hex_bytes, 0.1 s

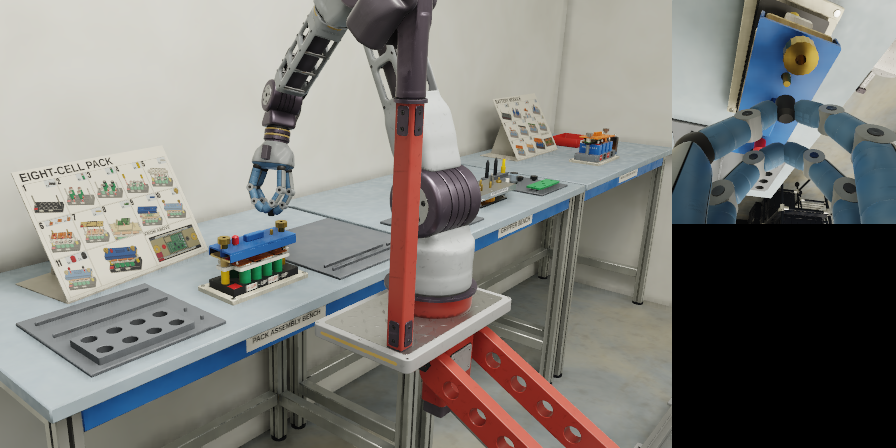R -151 395 1439, -12 94 -32, 93 -1 -36, 9, tips 19 -11 146, 18 14 146, -18 4 145, -18 -5 145. Base. Camera 1430, 0 29 96, 100 -1 0

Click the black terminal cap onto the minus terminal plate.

8177FD85D800800800FFF800800800800800800800800800800800800800800800
